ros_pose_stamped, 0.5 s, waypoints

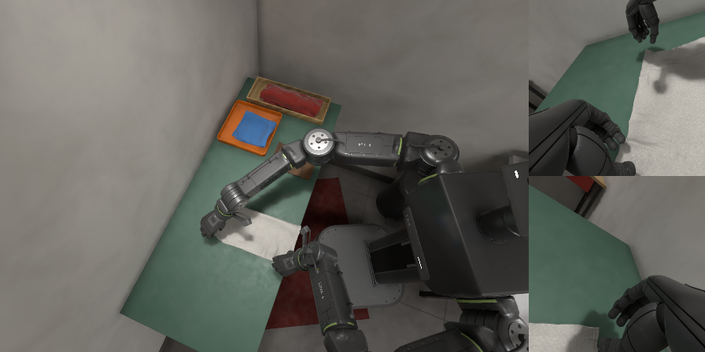R 684 -101 860, 6 3 -100, 85 52 6, 22, tips 13 22 104, 18 57 105, 3 57 105, -11 57 102, -23 59 92. L 455 -2 862, -6 -23 -97, -95 -30 12, 22, tips 13 -22 104, 18 -56 105, 3 -57 105, -10 -57 103, -23 -58 92. Base. Camera 521 89 1783, -2 -39 -92, -100 6 -1
right_pose: {position: {x: 0.6841, y: -0.1013, z: 0.8603}, orientation: {x: 0.487, y: 0.873, z: 0.027, w: 0.017}}
right_gripper: {position: 0.0219}
right_thumb: {thumb_x: 0.0125, thumb_y: 0.0223, thumb_z: 0.1041}
right_index: {index_x: 0.0177, index_y: 0.0571, index_z: 0.1054}
right_middle: {middle_x: 0.0031, middle_y: 0.0566, middle_z: 0.1050}
right_ring: {ring_x: -0.0107, ring_y: 0.0571, ring_z: 0.1024}
right_little: {little_x: -0.0231, little_y: 0.0588, little_z: 0.0919}
left_pose: {position: {x: 0.4549, y: -0.0025, z: 0.8617}, orientation: {x: 0.804, y: -0.582, z: 0.046, w: 0.110}}
left_gripper: {position: 0.0219}
left_thumb: {thumb_x: 0.0127, thumb_y: -0.0220, thumb_z: 0.1044}
left_index: {index_x: 0.0175, index_y: -0.0564, index_z: 0.1050}
left_middle: {middle_x: 0.0034, middle_y: -0.0567, middle_z: 0.1052}
left_ring: {ring_x: -0.0103, ring_y: -0.0572, ring_z: 0.1026}
left_little: {little_x: -0.0234, little_y: -0.0584, little_z: 0.0920}
base: {forward: 0.0000, left: 0.0000, turn_left: 0.000}

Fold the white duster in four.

right_pose: {position: {x: 0.6044, y: -0.1074, z: 0.8938}, orientation: {x: 0.503, y: 0.864, z: 0.023, w: 0.012}}
right_thumb: {thumb_x: 0.0125, thumb_y: 0.0224, thumb_z: 0.1041}
right_index: {index_x: 0.0177, index_y: 0.0577, index_z: 0.1050}
right_middle: {middle_x: 0.0032, middle_y: 0.0560, middle_z: 0.1047}
right_ring: {ring_x: -0.0106, ring_y: 0.0566, ring_z: 0.1024}
right_little: {little_x: -0.0233, little_y: 0.0584, little_z: 0.0918}
left_pose: {position: {x: 0.5104, y: 0.0634, z: 0.9230}, orientation: {x: 0.605, y: -0.796, z: 0.021, w: 0.025}}
left_gripper: {position: 0.0218}
left_thumb: {thumb_x: 0.0127, thumb_y: -0.0217, thumb_z: 0.1045}
left_index: {index_x: 0.0172, index_y: -0.0570, index_z: 0.1051}
left_middle: {middle_x: 0.0034, middle_y: -0.0565, middle_z: 0.1053}
left_ring: {ring_x: -0.0102, ring_y: -0.0573, ring_z: 0.1026}
left_little: {little_x: -0.0242, little_y: -0.0584, little_z: 0.0927}
base: {forward: 0.0003, left: 0.0000, turn_left: 0.000}
